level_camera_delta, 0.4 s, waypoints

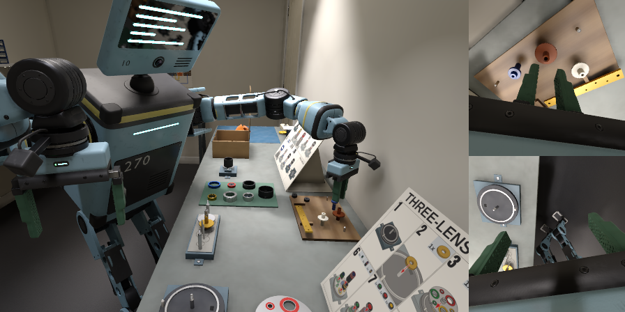R -241 246 373, 0 100 0, -96 0 -28, 110. L 338 419 791, -1 100 0, -76 -1 -65, 24. Base. Camera 514, 0 34 94, 100 -1 0

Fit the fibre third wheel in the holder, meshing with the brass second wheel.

R500500500 L508544497499498499500 B500500500
